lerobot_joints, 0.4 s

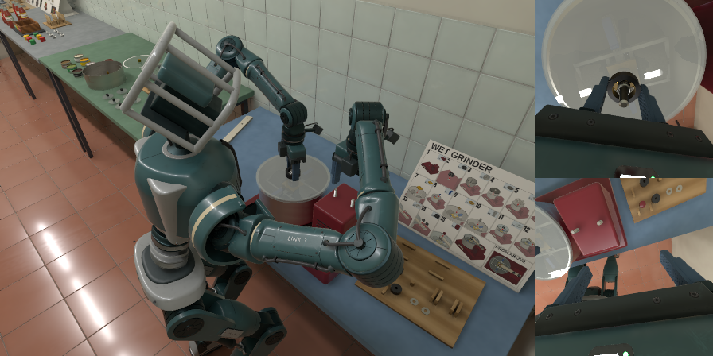R joints 132 59 -101 113 120 -104 46, 359 -251 355, 0 1 -100, 18 -98 -1, 110. L joints 125 17 -112 112 119 -70 68, 354 22 226, 0 0 -100, -27 -96 0, 47. Torso joints 327. Base. Camera -117 -727 952, 34 68 -65, 88 -48 -4
{"right_j1.pos": 131.8, "right_j2.pos": 58.5, "right_j3.pos": -100.7, "right_j4.pos": 113.2, "right_j5.pos": 120.3, "right_j6.pos": -104.2, "right_j7.pos": 46.3, "right_grip.pos": 100, "left_j1.pos": 124.8, "left_j2.pos": 17.1, "left_j3.pos": -112.0, "left_j4.pos": 111.8, "left_j5.pos": 118.7, "left_j6.pos": -69.9, "left_j7.pos": 67.5, "left_grip.pos": 43, "t1.pos": 326.8, "forward.pos": 0.0, "left.pos": 0.0, "turn_left.pos": 0.0}

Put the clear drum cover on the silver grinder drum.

{"right_j1.pos": 131.8, "right_j2.pos": 58.5, "right_j3.pos": -100.7, "right_j4.pos": 113.2, "right_j5.pos": 120.3, "right_j6.pos": -104.2, "right_j7.pos": 46.3, "right_grip.pos": 100, "left_j1.pos": 124.7, "left_j2.pos": 17.2, "left_j3.pos": -112.1, "left_j4.pos": 111.9, "left_j5.pos": 118.5, "left_j6.pos": -69.8, "left_j7.pos": 67.5, "left_grip.pos": 56, "t1.pos": 326.7, "forward.pos": 0.1, "left.pos": -0.3, "turn_left.pos": 0.0}
